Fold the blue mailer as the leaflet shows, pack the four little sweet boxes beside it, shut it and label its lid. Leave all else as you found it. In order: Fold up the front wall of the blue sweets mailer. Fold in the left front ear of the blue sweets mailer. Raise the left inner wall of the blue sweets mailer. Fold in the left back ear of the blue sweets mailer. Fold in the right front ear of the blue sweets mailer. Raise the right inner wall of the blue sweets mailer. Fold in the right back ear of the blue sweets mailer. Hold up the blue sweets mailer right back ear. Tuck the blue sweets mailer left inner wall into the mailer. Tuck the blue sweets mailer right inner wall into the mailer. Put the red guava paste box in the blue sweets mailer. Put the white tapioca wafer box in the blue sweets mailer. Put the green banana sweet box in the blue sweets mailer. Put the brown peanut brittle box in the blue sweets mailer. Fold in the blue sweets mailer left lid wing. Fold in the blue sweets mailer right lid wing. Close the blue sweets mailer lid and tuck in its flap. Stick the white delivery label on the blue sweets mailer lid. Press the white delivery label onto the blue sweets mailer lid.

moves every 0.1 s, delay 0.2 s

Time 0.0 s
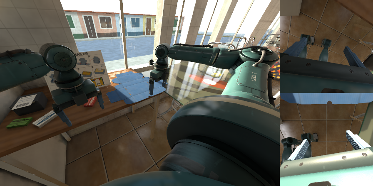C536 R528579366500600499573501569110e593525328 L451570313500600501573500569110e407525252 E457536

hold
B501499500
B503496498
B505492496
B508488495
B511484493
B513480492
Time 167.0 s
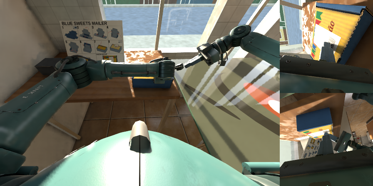C548 R560568359423564500499500400000e620538286 L525582366500561579500579439000e450547315 E500549

L500492500
L500491500
hold
hold
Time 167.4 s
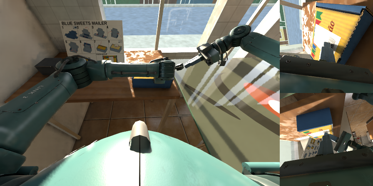C548 R560569359423564500499500400000e620538286 L525580366500561579500579439000e450545315 E500549

hold
R500500500500500500540 L495481496500500500540
R500500500500500500540 L487463493499500500540
R500500500500500500540 L471463493499500500540e472478502
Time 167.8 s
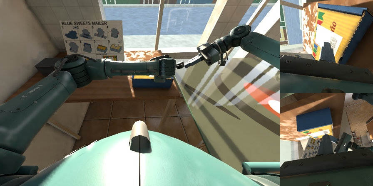C548 R560568359423564500499500400000e620538286 L524577365500562579500579438000e449544315 E500549

R500500500500500500540 L456475496498500500540
R499500500500500500540 L448480498498500500540
R499499500500500500540 L448479497497500500540
R500500500500500500540 L448480497497499500540
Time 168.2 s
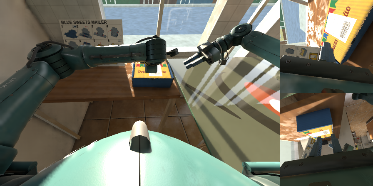C548 R560567359423564500499500400036e620538286 L508563363500563577500577437005e433536314 E500549

R501500500500500500535 L448480498498499500540
R500500500 L448480498498500501540
L451481497498500501540e459491481
L469488498498500500539e475494487
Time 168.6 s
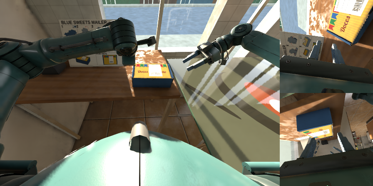C548 R560567359423564500499500400072e620538286 L486554362500566575500575434041e413533308 E500549

Le491497495
L500502500
hold
hold
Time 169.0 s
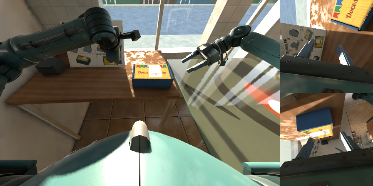C548 R560569359423564500499500400080e620538286 L478552361501567574500574433077e406533305 E500549

hold
hold
R501499500
hold
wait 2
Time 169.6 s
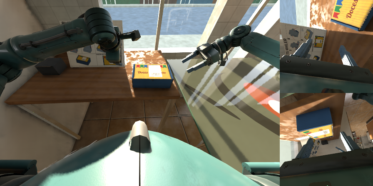C548 R560568359423564500499500400080e620538286 L478552361500567574500574433080e406533305 E500549

hold
hold
hold
hold
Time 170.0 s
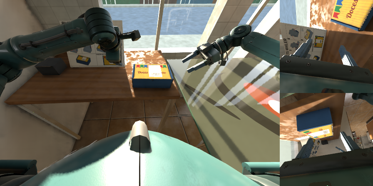C548 R560568359423564500499500400080e620538286 L478552361500567574500574433080e406533305 E500549

hold
hold
hold
hold
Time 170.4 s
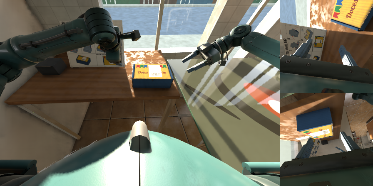C548 R560568359423564500499500400080e620538286 L478552361500567574500574433080e406533305 E500549

done
